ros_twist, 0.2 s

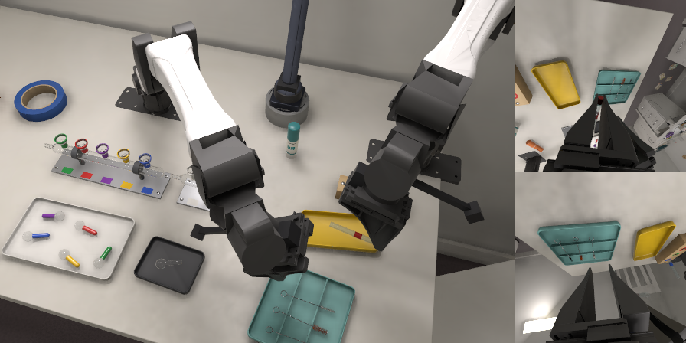R 423 86 91, -6 59 -81, -100 -8 2, 28. L 352 236 129, 30 -19 -93, 94 -11 32, 9. Camera 715 130 776, -56 -16 -81, -27 96 0

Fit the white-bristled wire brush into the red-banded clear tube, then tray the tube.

right_twist: {linear: {x: -0.008, y: 0.038, z: -0.110}, angular: {x: -0.01, y: 0.01, z: -0.02}}
right_gripper: {position: 0.028}
left_twist: {linear: {x: -0.005, y: 0.014, z: 0.025}, angular: {x: 0.00, y: -0.18, z: -0.09}}
left_gripper: {position: 0.007}
